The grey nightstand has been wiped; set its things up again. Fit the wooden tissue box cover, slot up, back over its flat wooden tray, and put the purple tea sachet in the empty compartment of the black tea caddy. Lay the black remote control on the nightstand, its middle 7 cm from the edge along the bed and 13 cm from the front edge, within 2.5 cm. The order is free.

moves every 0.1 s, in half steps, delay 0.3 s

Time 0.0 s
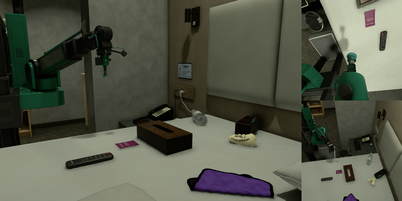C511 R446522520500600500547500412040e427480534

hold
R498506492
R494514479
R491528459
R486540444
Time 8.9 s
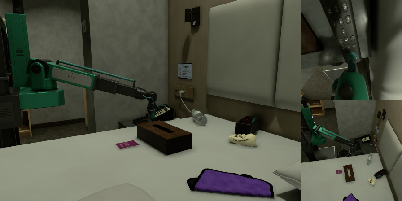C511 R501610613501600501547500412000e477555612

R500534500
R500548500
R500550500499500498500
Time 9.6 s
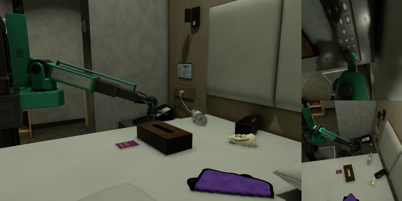C511 R501619613501600500547500412000e477563612

hold
hold
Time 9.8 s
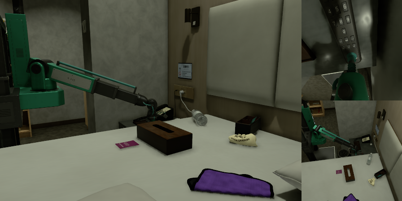C511 R501622613501600500547500412000e477566612

hold
hold
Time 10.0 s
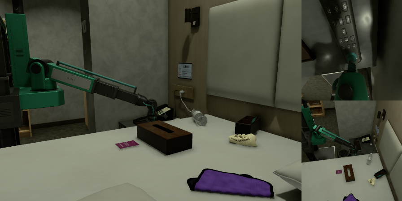C511 R501623613501600500547500412040e477566612

hold
R500484500
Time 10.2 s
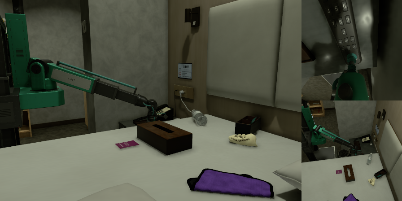C511 R501623613501600500547500412040e477566612

R499462498
R495438489
R493418475
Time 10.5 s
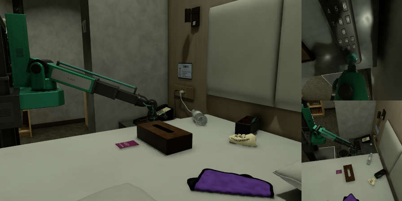C511 R501623613501600500547500412040e477566612

R488408458
R485406444
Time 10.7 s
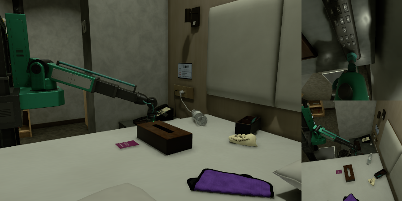C511 R501618613501600500547500412040e477563612

R480408437
R481416431
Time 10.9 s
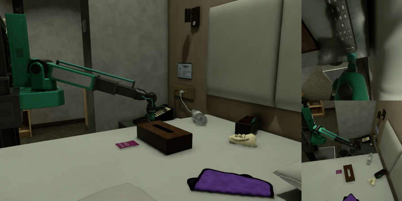C511 R500609610501600500547500412040e476556610

R478430419
R474444407
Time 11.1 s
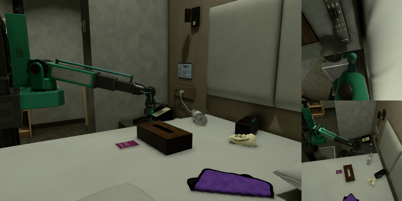C511 R498598603501600501547500412040e474547605

R470460398
R470476398
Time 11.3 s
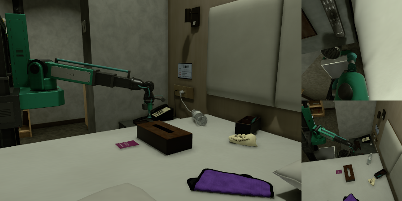C511 R496590596501600501547500412040e471539599

R469486395
R470490392
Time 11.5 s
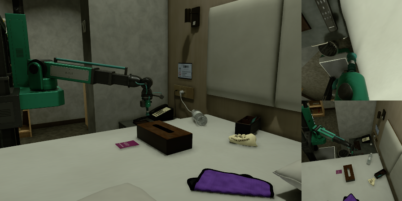C511 R493584585501600501547500412040e469534590

R471490394
R470490390498500501500
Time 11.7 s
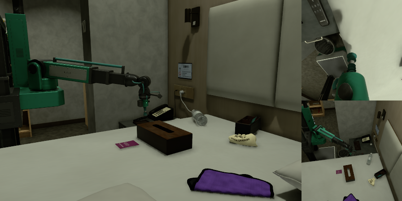C511 R489582574501600501547500412040e465531581

R468492393
R468492393
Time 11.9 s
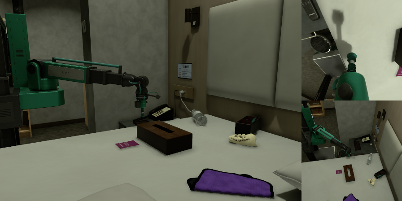C511 R486581562501600501547500412040e463530571

R470492392
R470492390
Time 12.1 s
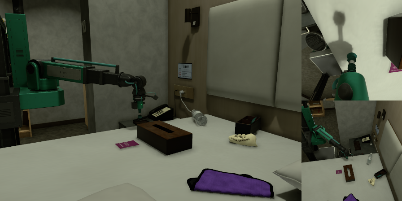C511 R483580550501600501547500412040e460529561

R469492395
R469492395
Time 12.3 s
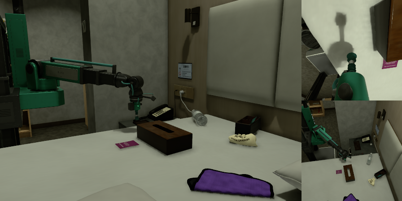C511 R480579539501600500547500412040e457528552

R468492391
R470492392
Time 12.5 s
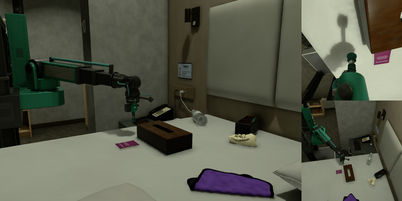C511 R476578527501600500547500412040e455528541

R472494398
R475496411
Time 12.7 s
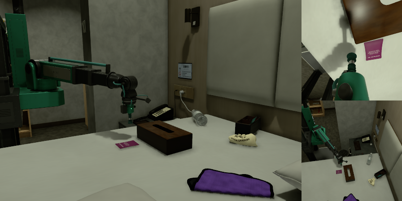C511 R473577515501600501547500412040e452527531

R484508442
R493518473
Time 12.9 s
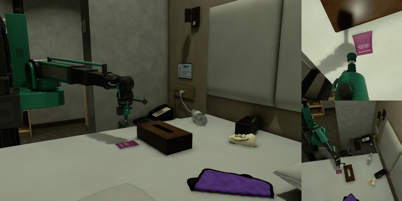C511 R470577504501600500547500412040e450526521

R497516490
R499508496
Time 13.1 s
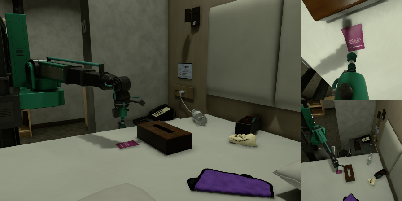C511 R467576495501600500547500412040e448526512

R499504498
R500502500
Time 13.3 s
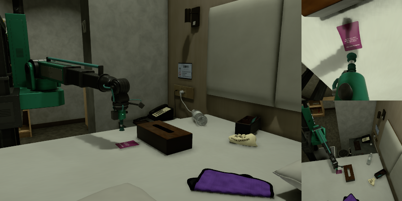C511 R467579493501600500547500412040e447528509

hold
hold
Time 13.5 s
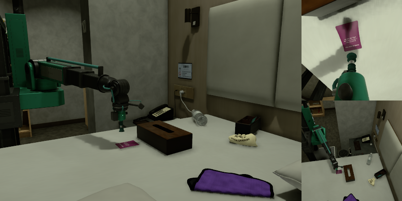C511 R467579493501600500547500412040e447529509

R500512500501500502460
R500526500
R501540502
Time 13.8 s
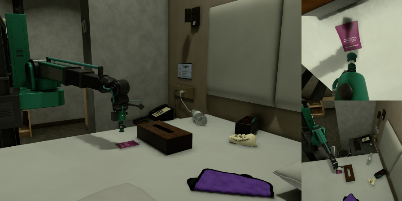C511 R467579492501600500547500412040e447529509

R501550502
R500550500
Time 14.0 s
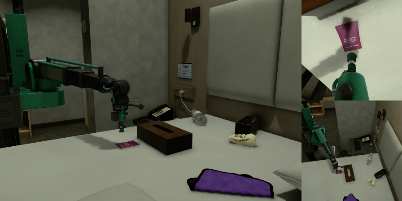C511 R467580492500600500547500412040e448530509

R500542500
R500530500
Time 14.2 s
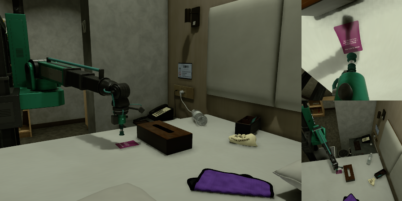C511 R467584493500600500547500412000e448533509

R500520500
R500510500
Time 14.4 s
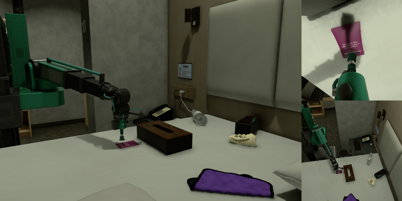C511 R467590493500600500547500412000e448538509

R500502500
R500488500
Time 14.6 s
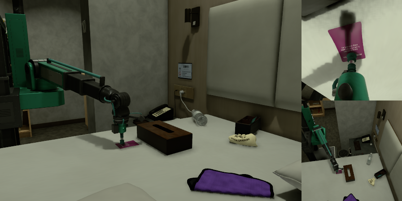C511 R467594493500600500547500412000e448541509

R500474500
R500458500
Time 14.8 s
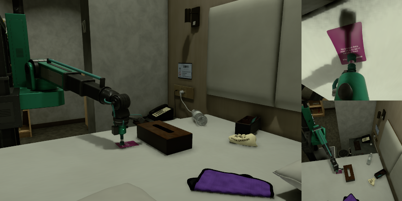C511 R467595493500600500547500412000e448542508

R500448500
R500452500
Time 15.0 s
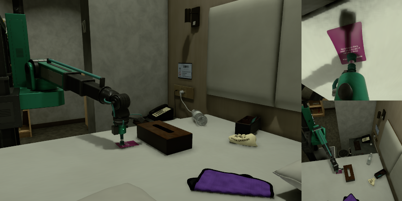C511 R467594493500600500547500412000e448541508

R500464500
R500482500
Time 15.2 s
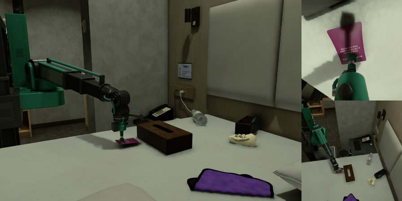C511 R467590493500600500547500412000e448538509

hold
hold
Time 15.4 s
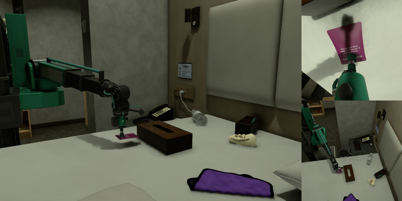C511 R467584493500600500547500412000e448533509

hold
R507484502
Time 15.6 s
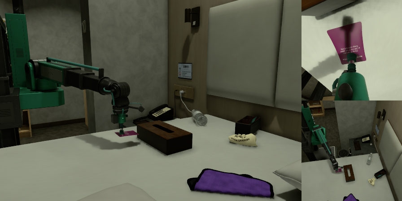C511 R466582493500600500547500412000e448531509

R516466506
R528448511498496499500
R544438515495490495500
